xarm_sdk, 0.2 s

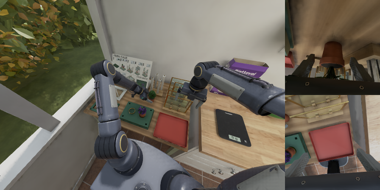R 445 -34 283, 0 0 -100, 0 -100 0, 110. L 545 227 45, 33 -62 -71, 88 48 0, 80. Base. Camera 41 38 740, 56 30 -77, 48 -88 0
right.set_servo_cartesian([444.6, -34.4, 283.3, 179.9, 0.1, 0.0])
right.set_gripper_position(850)
left.set_servo_cartesian([545.0, 226.9, 45.3, -179.6, 44.9, 118.7])
left.set_gripper_position(615)
base.move(0.0, 0.0, 0.0)

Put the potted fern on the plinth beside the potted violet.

right.set_servo_cartesian([444.2, -34.4, 283.4, 180.0, 0.1, 0.0])
left.set_servo_cartesian([548.8, 219.0, 36.5, -179.8, 44.9, 118.7])
